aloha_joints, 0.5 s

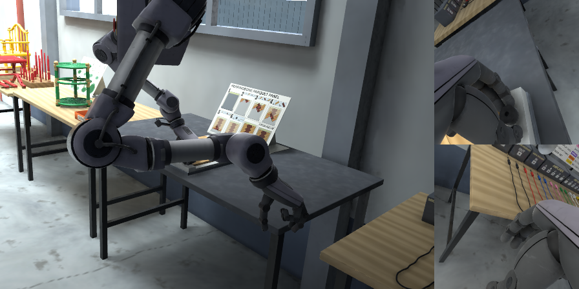R joints -37 21 129 7 -54 16, 292 -330 145, 0 0 -100, 100 0 0, 56, tips 15 11 124, 24 82 125, 5 82 125, -11 40 66, -27 38 59. L joints -51 47 113 67 -27 -50, 175 381 47, -1 0 -100, -72 69 1, 27, tips 16 -25 124, 22 -67 125, 5 -68 125, -12 -41 59, -27 -38 54. Torso joints 610. Base. Camera -79 -1129 613, 23 92 -30, 97 -22 7
[-0.891, 0.827, 1.973, 1.170, -0.467, -0.868, 0.28, 0.016, -0.025, 0.124, 0.022, -0.067, 0.125, 0.005, -0.068, 0.125, -0.012, -0.041, 0.059, -0.027, -0.038, 0.054, -0.644, 0.368, 2.252, 0.123, -0.950, 0.283, 0.58, 0.015, 0.011, 0.124, 0.024, 0.082, 0.125, 0.005, 0.082, 0.125, -0.011, 0.040, 0.066, -0.027, 0.038, 0.059, 0.610, 0.000, 0.000, 0.000]

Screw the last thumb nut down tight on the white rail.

[-0.918, 0.424, 1.931, -0.084, -0.393, 0.553, 0.30, 0.015, -0.024, 0.124, 0.022, -0.069, 0.125, 0.005, -0.068, 0.125, -0.012, -0.040, 0.065, -0.027, -0.038, 0.059, -0.643, 0.365, 2.252, 0.121, -0.951, 0.281, 0.59, 0.015, 0.011, 0.124, 0.023, 0.082, 0.125, 0.005, 0.082, 0.125, -0.011, 0.040, 0.066, -0.027, 0.038, 0.059, 0.610, 0.000, 0.000, 0.000]
